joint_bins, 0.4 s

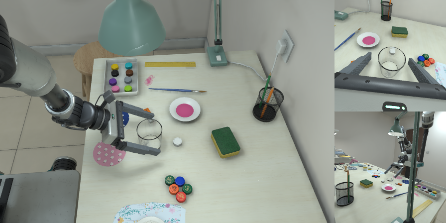R joints 4 47 29 131 27 -56 153, 558 153 64, 81 6 -59, 8 -100 0, 128. Torso joints 144. Camera 561 -365 824, 5 62 -78, 100 -8 0

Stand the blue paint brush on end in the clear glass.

103 93 134 105 202 166 76 255 128
